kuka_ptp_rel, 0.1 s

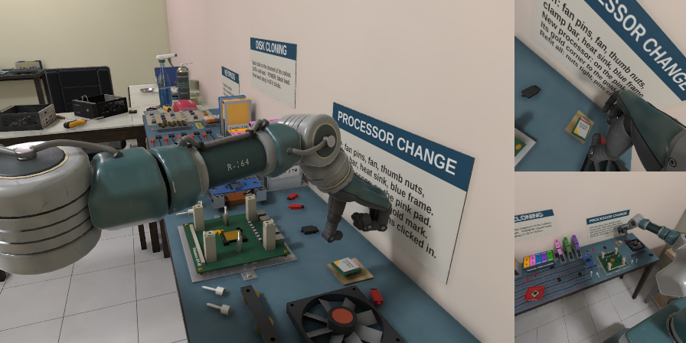R joints 81 49 -80 66 72 -54 17, 719 -327 82, 3 0 -100, 100 4 3, 28, tips 16 17 107, 16 77 107, 6 43 74, -10 40 66, -21 39 59. Torso joints 607. Base. Camera 371 -772 429, 34 86 -38, 93 -37 -1

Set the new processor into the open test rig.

PTP_REL {A1 -1.06, A2 -0.09, A3 -0.11, A4 0.11, A5 -0.61, A6 1.04, A7 0.54}
SET_base({forward 0.0, left -0.3, turn_left 0.01})
